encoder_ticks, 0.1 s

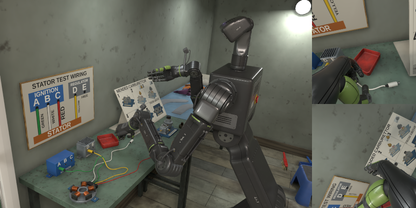R joints 41 16 -34 142 2 -100 139, 469 -59 1188, 68 73 -7, 66 -66 -36, 96, tips 15 -12 123, 21 106 124, 4 106 125, -13 107 122, -28 104 102. L joints 20 19 -31 104 9 -72 62, 524 100 845, 13 -37 -92, -95 -32 -1, 10, tips 17 -29 106, 17 -65 108, 7 -44 74, -10 -41 65, -22 -39 60. Torso joints 450. Base. Camera -193 1130 1511, 44 -83 -35, -87 -49 6
2511,2228,1658,3660,2068,915,3624,96,15,-12,123,21,106,124,4,106,125,-13,107,122,-28,104,102,2280,2261,1693,3235,2145,1228,2758,10,17,-29,106,17,-65,108,7,-44,74,-10,-41,65,-22,-39,60,450,0,0,2048

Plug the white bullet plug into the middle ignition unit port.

2511,2228,1659,3661,2068,915,3624,96,15,-12,123,21,106,124,4,106,125,-13,107,122,-28,104,102,2299,2248,1663,3192,2185,1281,2704,11,17,-29,106,18,-65,108,7,-44,73,-10,-41,65,-21,-39,60,450,0,0,2048
